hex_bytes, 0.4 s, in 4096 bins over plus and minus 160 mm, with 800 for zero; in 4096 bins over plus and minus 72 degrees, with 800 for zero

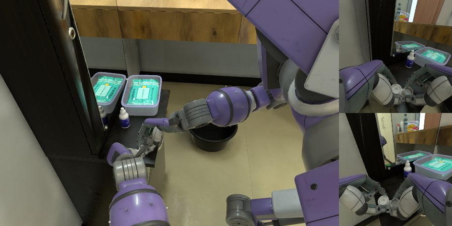R -98 644 534, -48 79 -39, -63 0 78, 10, tips 14 29 124, 15 63 125, 6 45 63, -10 43 55. L -123 644 511, 32 77 56, 87 0 -50, 14, tips 14 -27 124, 15 -67 125, 6 -45 63, -10 -42 56. Camera 661, -1 68 73, 100 2 0

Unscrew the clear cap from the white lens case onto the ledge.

800800800800800800FFF8008008008008008008008008008008008008068097F78DE8086FCE057E58CD8367E573283A8008008007FF7FC7F9
